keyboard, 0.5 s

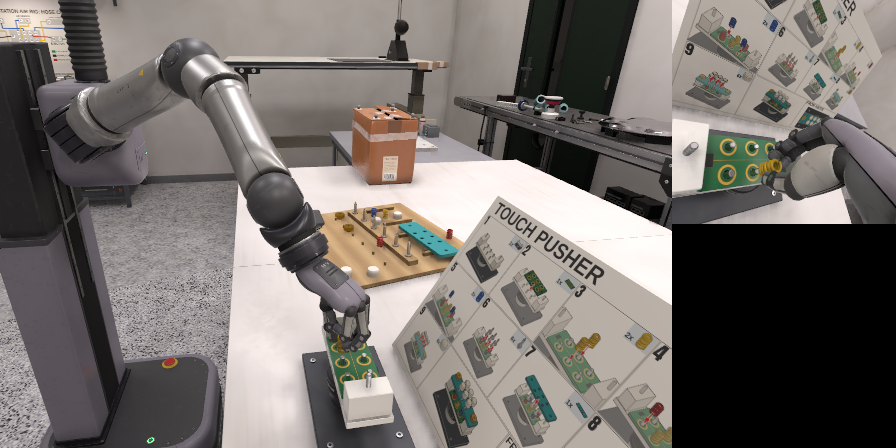R 15 363 465, -1 100 1, 85 1 -53, 11, tips 12 26 105, 20 49 106, 5 50 105, -9 34 53. Base. Camera 1220, 1 39 92, 100 -2 0

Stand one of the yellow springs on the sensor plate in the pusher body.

> f2 x11 thumb 0 3 -1 index 0 1 0 middle 0 -1 0
